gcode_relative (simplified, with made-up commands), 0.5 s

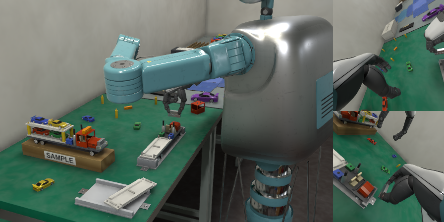R 382 88 86, 0 0 -100, 93 37 1, 15, tips 15 27 124, 15 68 125, 6 45 63. L 468 254 168, 0 0 -100, -87 50 0, 63, tips 15 -8 125, 24 -86 125, 6 -86 125. Base. Camera -450 1117 589, 60 -71 -36, -76 -65 1

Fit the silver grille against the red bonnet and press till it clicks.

T1 G91 G1 X-17.4 Y9.5 Z-16.5 A0.0 B0.1 C-0.6 S0.0
T2 G91 G1 X0.1 Y-0.9 Z0.5 A0.0 B0.0 C0.0 S63.1
